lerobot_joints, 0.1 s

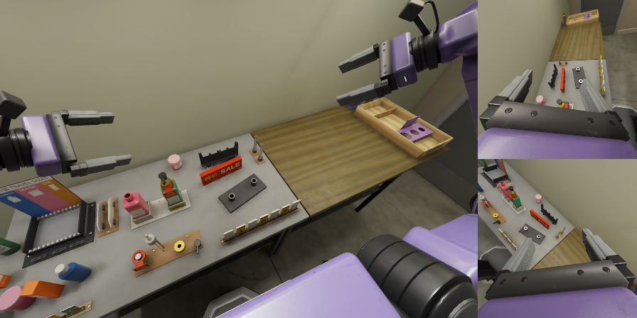R joints 145 102 78 109 83 105 -77, 428 -426 1327, 61 47 -64, 77 -56 32, 94. L joints 127 70 70 120 126 44 -72, 486 105 1279, 33 -84 -44, -90 -14 -41, 94. Torso joints 842. Base. Camera 123 -30 1554, 60 -24 -77, -37 -93 0
{"right_j1.pos": 145.0, "right_j2.pos": 101.8, "right_j3.pos": 78.3, "right_j4.pos": 108.7, "right_j5.pos": 82.7, "right_j6.pos": 104.8, "right_j7.pos": -77.5, "right_grip.pos": 100, "left_j1.pos": 126.8, "left_j2.pos": 70.3, "left_j3.pos": 69.5, "left_j4.pos": 119.9, "left_j5.pos": 126.3, "left_j6.pos": 43.9, "left_j7.pos": -72.4, "left_grip.pos": 100, "t1.pos": 842.4, "forward.pos": 0.0, "left.pos": 0.0, "turn_left.pos": 0.0}

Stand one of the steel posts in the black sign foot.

{"right_j1.pos": 145.4, "right_j2.pos": 103.2, "right_j3.pos": 79.5, "right_j4.pos": 109.7, "right_j5.pos": 82.1, "right_j6.pos": 106.5, "right_j7.pos": -78.0, "right_grip.pos": 100, "left_j1.pos": 128.1, "left_j2.pos": 71.4, "left_j3.pos": 69.5, "left_j4.pos": 121.8, "left_j5.pos": 125.3, "left_j6.pos": 44.0, "left_j7.pos": -70.7, "left_grip.pos": 100, "t1.pos": 842.3, "forward.pos": 25.1, "left.pos": 0.4, "turn_left.pos": 2.2}
